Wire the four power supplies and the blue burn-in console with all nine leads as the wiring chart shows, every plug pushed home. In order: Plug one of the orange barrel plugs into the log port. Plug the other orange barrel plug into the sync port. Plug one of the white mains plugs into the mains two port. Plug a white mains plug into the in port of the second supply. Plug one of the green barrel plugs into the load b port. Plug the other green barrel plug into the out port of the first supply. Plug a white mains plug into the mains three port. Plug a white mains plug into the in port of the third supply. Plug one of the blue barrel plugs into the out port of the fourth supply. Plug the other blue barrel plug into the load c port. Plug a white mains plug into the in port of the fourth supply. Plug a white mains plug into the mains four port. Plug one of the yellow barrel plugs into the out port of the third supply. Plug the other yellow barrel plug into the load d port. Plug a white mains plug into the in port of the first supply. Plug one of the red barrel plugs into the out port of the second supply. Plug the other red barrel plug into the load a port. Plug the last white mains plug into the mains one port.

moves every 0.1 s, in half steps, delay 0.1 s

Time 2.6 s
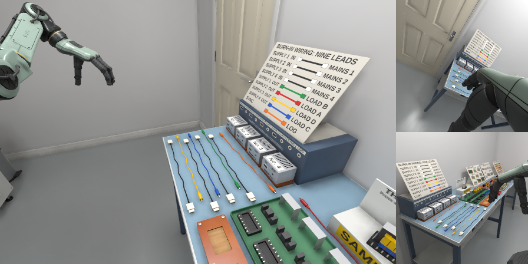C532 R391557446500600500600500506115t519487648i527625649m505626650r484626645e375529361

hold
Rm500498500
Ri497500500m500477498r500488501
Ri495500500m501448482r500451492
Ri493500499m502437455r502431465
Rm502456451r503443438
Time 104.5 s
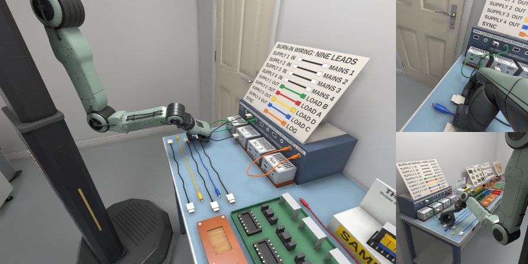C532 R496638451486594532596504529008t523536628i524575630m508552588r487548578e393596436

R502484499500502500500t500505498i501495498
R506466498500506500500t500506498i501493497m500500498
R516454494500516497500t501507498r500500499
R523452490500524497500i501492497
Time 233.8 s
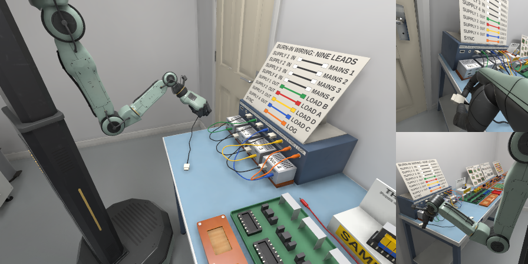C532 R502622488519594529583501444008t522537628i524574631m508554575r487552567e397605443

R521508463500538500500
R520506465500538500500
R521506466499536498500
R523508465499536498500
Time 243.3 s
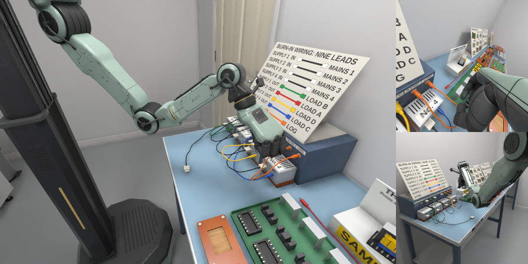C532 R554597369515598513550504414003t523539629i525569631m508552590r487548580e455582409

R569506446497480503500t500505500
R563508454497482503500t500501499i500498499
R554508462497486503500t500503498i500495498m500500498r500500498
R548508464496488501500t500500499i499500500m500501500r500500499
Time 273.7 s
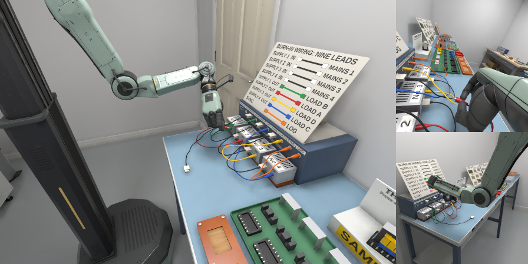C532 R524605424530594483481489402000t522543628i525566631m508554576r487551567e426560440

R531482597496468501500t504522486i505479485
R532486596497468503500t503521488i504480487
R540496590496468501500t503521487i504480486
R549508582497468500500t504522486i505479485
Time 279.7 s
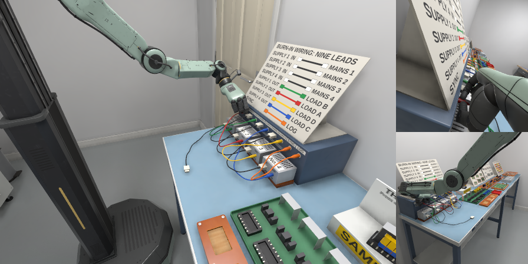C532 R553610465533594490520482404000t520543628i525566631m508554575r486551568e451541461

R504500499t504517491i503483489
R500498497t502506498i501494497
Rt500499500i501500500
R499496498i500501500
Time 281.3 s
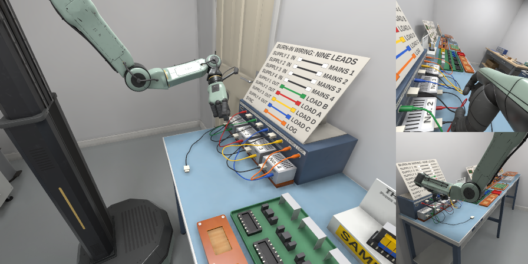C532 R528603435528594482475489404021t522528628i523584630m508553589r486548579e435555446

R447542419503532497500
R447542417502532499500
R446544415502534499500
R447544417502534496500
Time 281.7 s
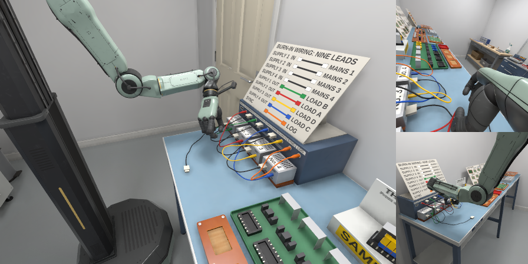C532 R516612416525594478452493413021t522528628i523584630m508553589r486548579e429559438

R448542418502532496500
R447540419502532496500
R443540430502534496500
R440534451500536497500
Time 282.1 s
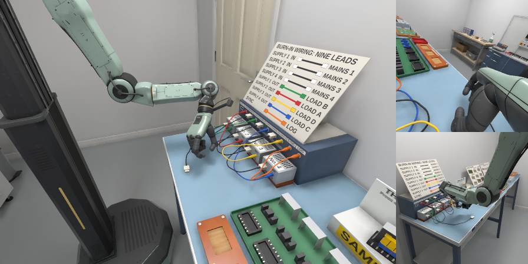C532 R504622397522594474431497428021t522528628i523584630m508553589r486548579e425561432

R437522494500534497500
R438510535500532497500
R448510550500526497500
R461516544500520497500
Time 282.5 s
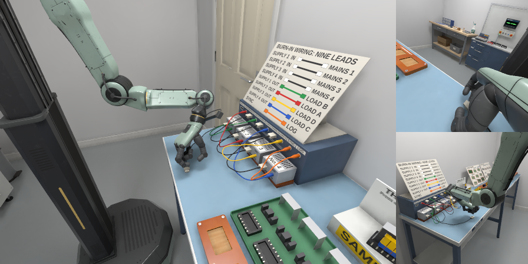C532 R490627394518594470414500448021t522528628i523584630m508553589r486548579e419562430

R480514525
hold
R501500502501500502500
hold
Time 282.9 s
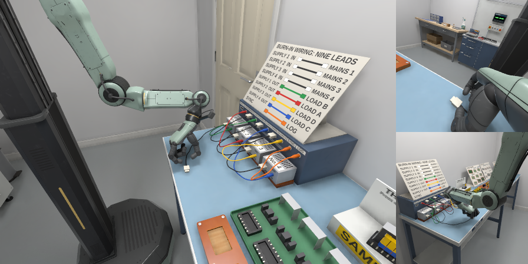C532 R485630400516593468410501456021t522528628i523584630m508553589r486548579e417563431

R500502500
R498518491501496502500
R496534483501494502500
R495538485
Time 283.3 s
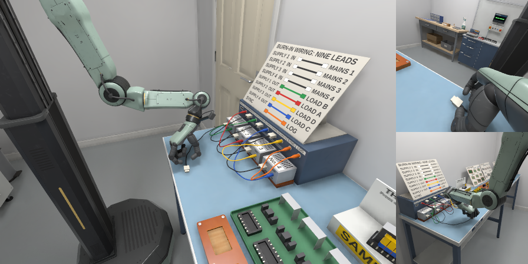C532 R484632400516594469411500455021t522528628i523584630m508553589r486548579e417563431

R498530494500498500500
R500516500
hold
hold
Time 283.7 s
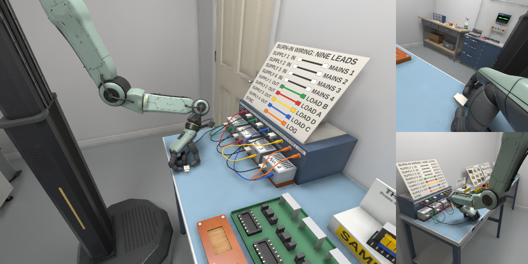C532 R484638398516594469411500454021t522528628i523584630m508553589r486548579e418563431

hold
Rt500501500i500498500
Rt500505500i501495500
hold
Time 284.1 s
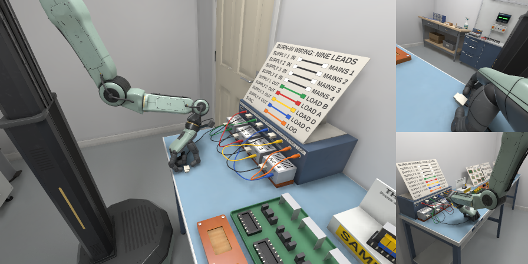C532 R484638398516594469411500454020t522529628i523583630m508553589r486548579e418563431

R500500500i501495500
Rt500502500i500495500
Ri500495500
Rt500498500i500499500
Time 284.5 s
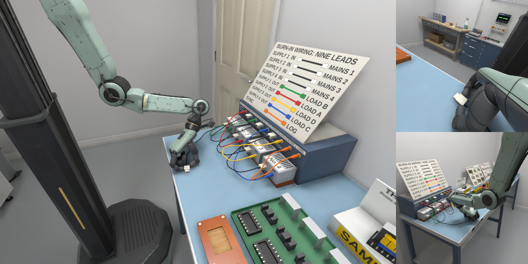C532 R484638398516594469411500454012t522533629i524577631m508553589r486548579e418563431

Rt501507497i502493496m500500499r500500499
Rt502516493i503485491m500500496r500500496
Rt503522490i504481489
R500496500m500500496r500500496
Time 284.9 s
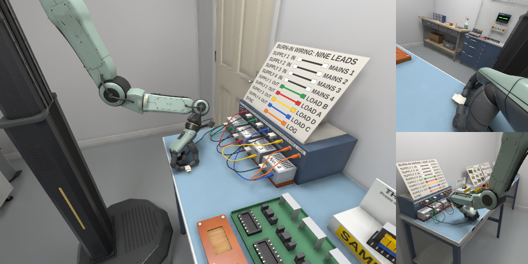C532 R484638398516594469411500454009t522535627i524573629m508553587r486548578e418563431

R503482503500498500500t503522490i502479489m500500496r500500497
R508464506500494500500m500500496r500501497
R519450516500486500500i500478488m500500496r500501497
R528442526500478500500m500500496r500501497
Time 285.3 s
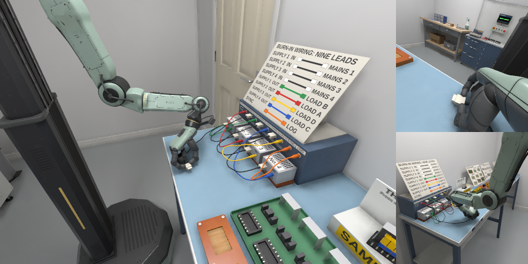C532 R485634398517594470412500452007t521537628i525574631m508553582r486549573e416563431

R538438536498470501500
R546438542498466501500i505478486m500501497r500501497
R549438548500464500500
R547440552500462500500
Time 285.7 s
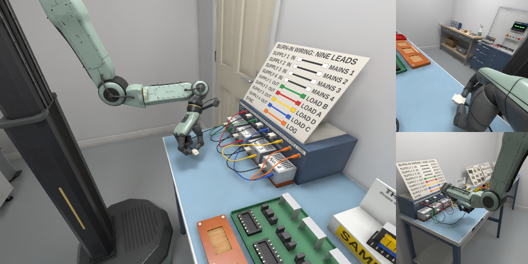C532 R493620406522594474425499434007t522537629i524574631m508553577r486550569e416563433

R545444562499462498500m500500499r500501499
R543452574500462497500
R539458582502462499500
R538460584500462500500
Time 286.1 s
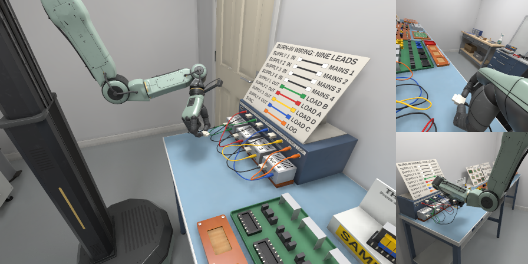C532 R503608420530594481447500415008t522537629i524574631m508554576r486551567e417563436

R537460587500462500500
R539462588500464500500
R540468584502464499500
R545476583502462499500
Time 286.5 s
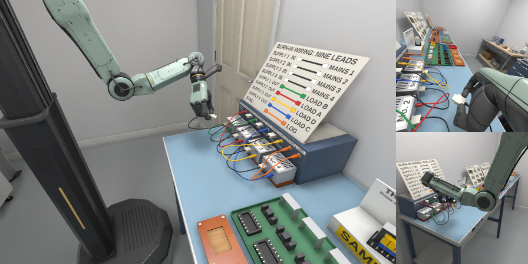C532 R512599440533594490474499404008t522537629i524574631m508554576r486551567e420561442

R555496579500462500500
R565514576502462499500
R570528569503464500500
R571534568503466500500
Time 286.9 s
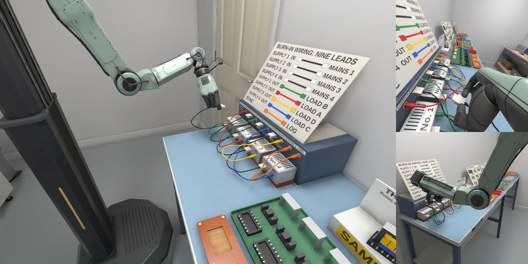C532 R524598458535594500502499400008t522537629i524574631m508554576r486551567e425559448

R566534559502470499500
R559534547502476499500
R546534532503484497500
R534530518503492497500
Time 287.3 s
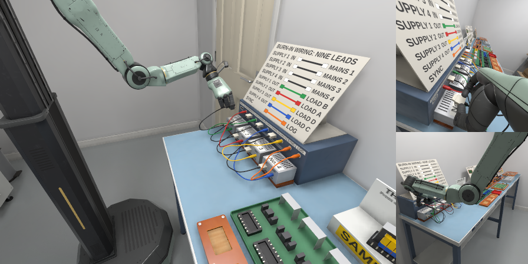C532 R539605472533594507525499403008t522537629i524574631m508554576r486551567e434554454

R518520506
R506506498
hold
hold
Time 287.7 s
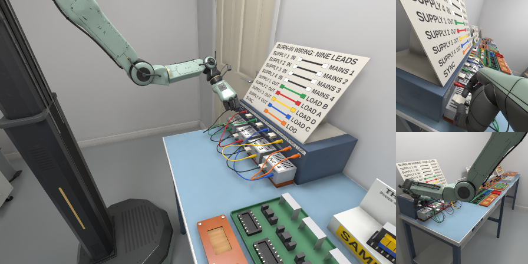C532 R544610475533594510528500404008t522537629i524574631m508554576r486551567e437552455

hold
hold
R506502500498494501500
R510502502497490503500
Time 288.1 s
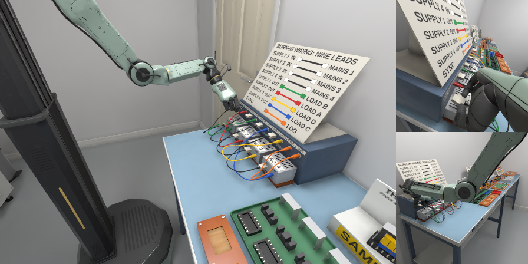C532 R544610475533594510528500404008t522537629i524574631m508554576r486551567e437552455

R513500502495490504500
R513500502497490503500
R511500504498494501500
R508498503
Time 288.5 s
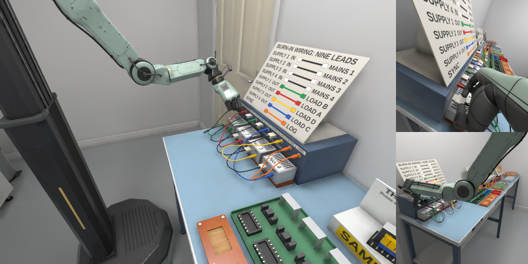C532 R546610475531595510536498407008t522537629i524574631m508554576r486551567e439551455

R508498503
R510500502
R510500502500508500500
R508500503500514500500
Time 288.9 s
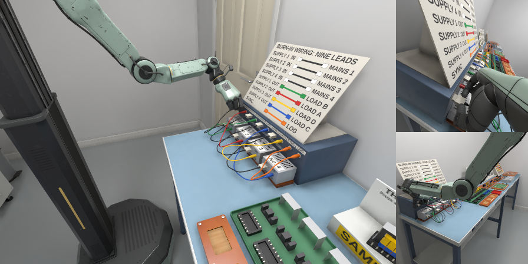C532 R548610476530595510536498407008t522537629i524574631m508554576r486551567e441550456

R507500502500510500500
hold
Rt506522489
hold
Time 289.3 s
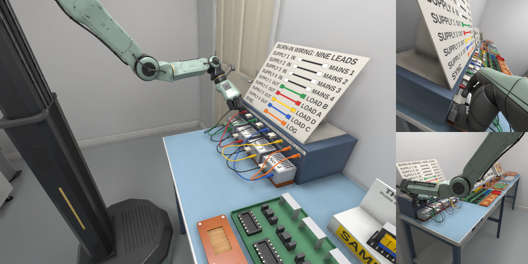C532 R548610476531595507530497405008t521537628i524574631m508554576r486551567e443548458

R506500500500502500500
R511502504500508500500
R518502506502514499500
R521504506502516499500
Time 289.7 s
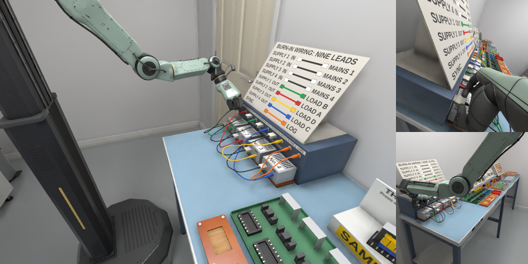C532 R548610476531595506527497404008t521537628i524574631m508554576r486551567e445547459

R521504506500514500500
R520500504501510502500t504522489
R520496504
R515500503501502502500
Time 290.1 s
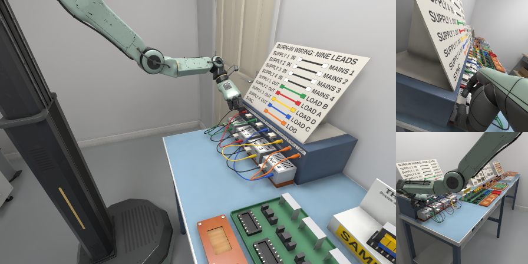C532 R550610477532595503517497402008t520537628i524574631m508554576r486551567e450542463

R512502505500502500500
R514502507
R516500507
R512500505503496500500
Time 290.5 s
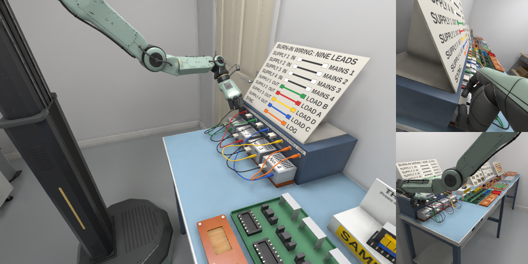C532 R551610477532595502516497401007t519538628i524574631m508554576r486551567e451540464

R508500503502492499500
R508500503500492500500
hold
hold
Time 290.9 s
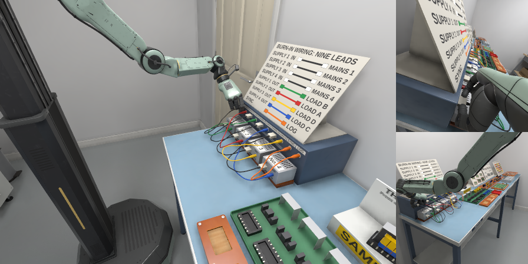C532 R551610477532595504519497402007t519537628i524574631m508554576r486551567e450542462

R504500502t504516493i503483491
R500500500t501506498i501494497
R497500500t500499500i500501500
R497496500
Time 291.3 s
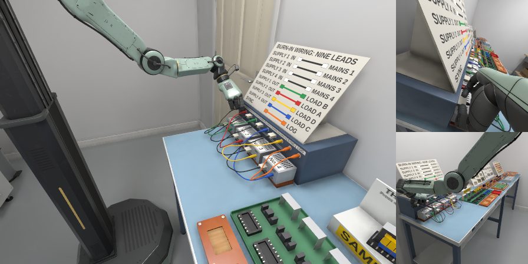C532 R551610477532595504520498402007t519537628i524574631m508554576r486551567e449543462

R493484495t500499500i500501500
R487472490t500499500
R471468485500496500500t500497500i499503500m500500501r500499501
R456468480500494500500t502493500i499507499m500499507r500498506
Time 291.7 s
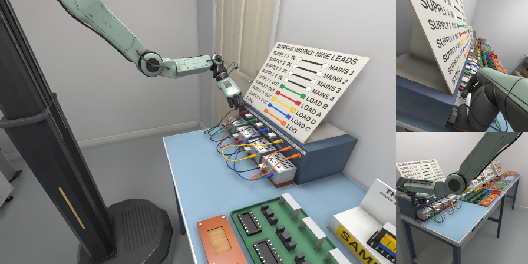C532 R549606476532595504520498402010t519536628i524575631m508554576r486551567e446545460

R447472475502494499500t502490500i499510499r501497508
R440476470502492499500t502489502i499511499m500500507r501498508
R434478467500490500500t499490508i498510505m499500507r500500506
R429478463500488500500t497491512i498507508
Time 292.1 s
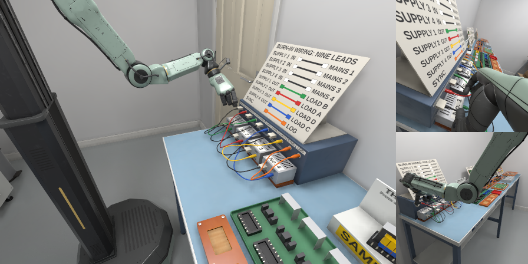C532 R538600470532594507526499403025t521525629i522586630m508553583r487548575e433555453

R424478460502488499500t498495507i498505508m500500504r500500502
R417478455502488499500i499503504
R413476451502486499500r500500501
R416478454502486499500
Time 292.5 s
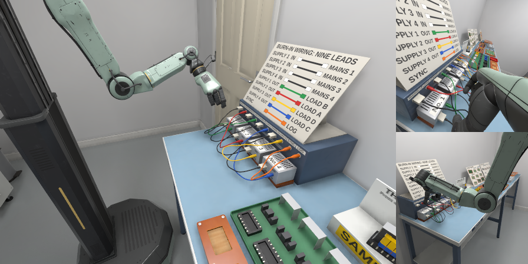C532 R521594462532594511535499406038t519517639i520595639m508553589r487548579e415563442

R419480461500488500500t501500500
R433482468500490500500
R447486475500492500500
R469494485
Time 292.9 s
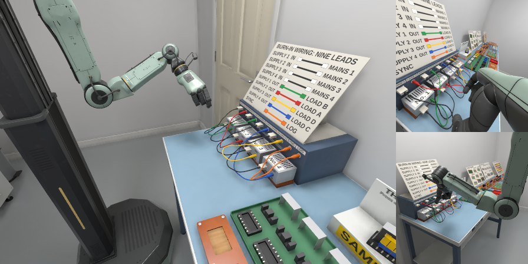C532 R503589453532594515544500410038t520517639i520595640m508553589r487549580e397566432

R490500495500498500500
hold
R502500499
hold
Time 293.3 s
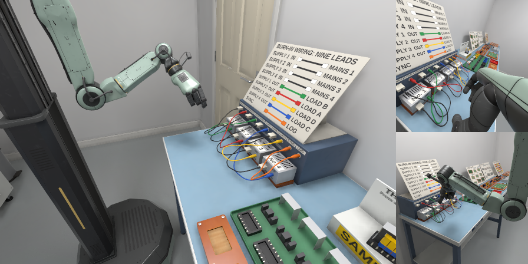C532 R499588451532593516546500411038t520517639i520595640m508553589r487549580e392566430

hold
hold
hold
hold
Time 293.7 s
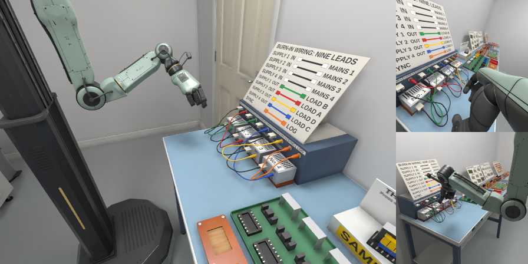C532 R499588451532594516546500411038t520517639i520595639m508553589r487549580e392566430

hold
hold
hold
hold
